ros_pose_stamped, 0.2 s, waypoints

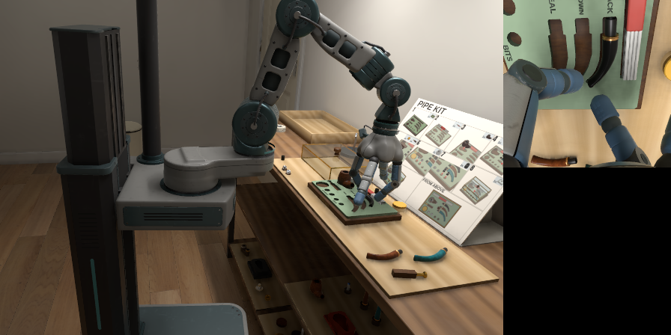R 524 -54 68, -5 -6 -100, 79 -62 0, 18, tips 0 -18 157, 124 0 138, 0 18 158, -124 0 138. Base. Camera 99 -904 474, 12 92 -37, 99 -10 6
pose: {position: {x: 0.5240, y: -0.0544, z: 0.0685}, orientation: {x: 0.899, y: 0.437, z: -0.034, w: 0.017}}
gripper: {position: 0.0176}
thumb: {thumb_x: 0.0000, thumb_y: -0.0182, thumb_z: 0.1574}
index: {index_x: 0.1237, index_y: 0.0000, index_z: 0.1384}
middle: {middle_x: 0.0000, middle_y: 0.0184, middle_z: 0.1580}
ring: {ring_x: -0.1239, ring_y: 0.0000, ring_z: 0.1383}
base: {forward: 0.0000, left: 0.0000, turn_left: 0.000}

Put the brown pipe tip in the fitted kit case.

pose: {position: {x: 0.5145, y: -0.0771, z: 0.0857}, orientation: {x: 0.922, y: 0.385, z: -0.008, w: 0.032}}
gripper: {position: 0.0179}
thumb: {thumb_x: 0.0000, thumb_y: -0.0181, thumb_z: 0.1574}
index: {index_x: 0.1234, index_y: 0.0000, index_z: 0.1386}
middle: {middle_x: 0.0000, middle_y: 0.0183, middle_z: 0.1580}
ring: {ring_x: -0.1237, ring_y: 0.0000, ring_z: 0.1387}
